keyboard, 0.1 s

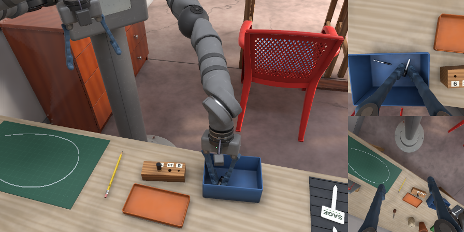R -258 438 711, 0 100 0, 89 0 45, 124. L 83 738 483, 0 98 -21, -94 7 33, 10. Camera 1558, -5 69 72, 100 7 0

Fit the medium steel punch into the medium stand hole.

L> x1
